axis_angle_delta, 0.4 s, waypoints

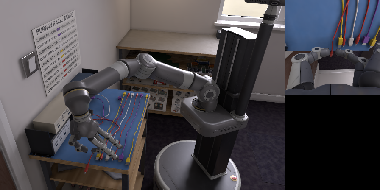R 732 137 44, -7 5 -100, -84 53 9, 15, tips 0 -20 158, 30 124 157, 0 19 160, -30 125 157. Base. Camera 811 855 756, -34 -78 -52, -92 38 3

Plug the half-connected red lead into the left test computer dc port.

position: 2.3 4.0 1.4; rotation: -0.60 -0.80 0.00 5.0; gripper: 1.4; thumb: 0.0 0.0 0.0; index: 0.0 0.0 0.0; middle: 0.0 -0.1 0.0; ring: 0.0 0.0 0.0
base: 0.0 0.0 0.0
